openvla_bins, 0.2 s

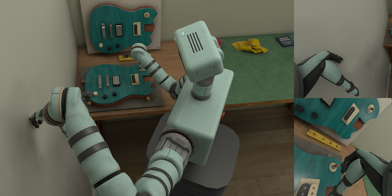R -22 -195 1640, -2 64 77, 37 -71 60, 33, tips 7 -21 98, 16 25 79, 4 24 68. L -271 88 810, -2 64 77, 92 31 -24, 81, tips 13 10 103, 18 -89 104, 4 -90 105. Base. Camera 1223, 2 -65 -76

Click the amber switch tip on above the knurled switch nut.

128 129 131 128 117 114 108 128 128 128 128 128 125 128 129 125 128 128 128 128 128 128 255 128 128 128 128 128 128 128 128 128 128 128 128
